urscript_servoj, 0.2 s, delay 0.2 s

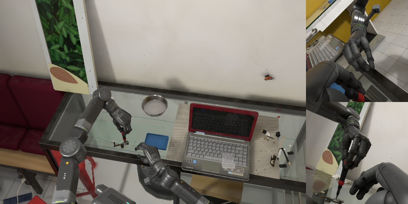R joints 47 32 -61 110 4 -22 71, 501 56 51, 39 72 -57, 62 26 74, 20, tips 15 29 125, 24 64 126, 6 64 125, -10 40 66, -21 39 60. L joints 97 15 -86 26 129 -104 -89, 567 147 111, -6 -5 -100, 34 94 -7, 9, tips 14 -34 125, 23 -59 126, 5 -57 125, -10 -43 56, -22 -42 51. Torso joints 371. Camera -336 -265 1422, 64 18 -75, 21 -98 -5
servoj([0.8153, 0.5593, -1.0653, 1.9167, 0.0634, -0.3802, 1.2421]) # right
rq_move(202) # right
set_thumb([0.015, 0.029, 0.125]) # right
set_index([0.024, 0.064, 0.126]) # right
set_middle([0.006, 0.064, 0.125]) # right
set_ring([-0.010, 0.040, 0.066]) # right
set_little([-0.021, 0.039, 0.060]) # right
servoj([1.6993, 0.2630, -1.5009, 0.4611, 2.2543, -1.8166, -1.5555]) # left
rq_move(232) # left
set_thumb([0.014, -0.034, 0.125]) # left
set_index([0.023, -0.059, 0.126]) # left
set_middle([0.005, -0.057, 0.125]) # left
set_ring([-0.010, -0.043, 0.056]) # left
set_little([-0.022, -0.042, 0.051]) # left
set_torso([0.371])

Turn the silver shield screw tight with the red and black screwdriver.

servoj([0.8132, 0.5586, -1.0647, 1.9189, 0.0611, -0.3821, 1.2416]) # right
rq_move(203) # right
set_middle([0.007, 0.064, 0.125]) # right
set_ring([-0.010, 0.040, 0.067]) # right
servoj([1.7168, 0.3359, -1.5333, 0.5962, 2.2907, -1.7218, -1.4392]) # left
rq_move(255) # left
set_thumb([0.018, -0.055, 0.117]) # left
set_index([0.021, -0.043, 0.120]) # left
set_middle([0.006, -0.052, 0.123]) # left
set_little([-0.021, -0.042, 0.051]) # left
